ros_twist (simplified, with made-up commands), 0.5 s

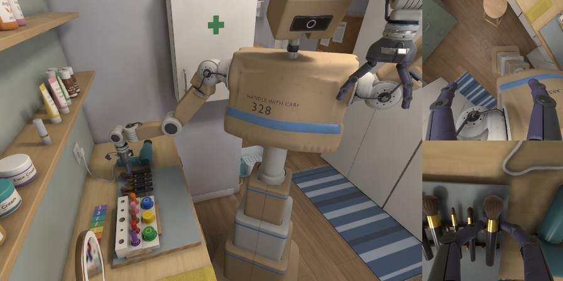R 158 -688 836, -3 4 -100, -77 -64 0, 29, tips 0 -23 146, 0 22 147. L 169 226 1387, 0 0 -100, 0 -100 0, 126, tips 0 75 146, 0 -74 147. Base. Camera 844 52 1620, -78 -32 -54, -38 93 -1

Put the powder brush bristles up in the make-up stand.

right_twist: {linear: {x: 0.001, y: 0.000, z: 0.000}, angular: {x: 0.00, y: 0.00, z: 0.00}}
right_gripper: {position: 0.004}
right_thumb: {thumb_x: 0.000, thumb_y: 0.015, thumb_z: 0.002}
right_index: {index_x: 0.000, index_y: -0.017, index_z: -0.001}
left_twist: {linear: {x: 0.000, y: 0.000, z: 0.000}, angular: {x: 0.00, y: 0.00, z: 0.00}}
left_gripper: {position: 0.126}
left_thumb: {thumb_x: 0.000, thumb_y: 0.000, thumb_z: 0.000}
left_index: {index_x: 0.000, index_y: 0.000, index_z: 0.000}
cmd_vel: {linear: {x: 0.000, y: 0.000}, angular: {z: 0.000}}
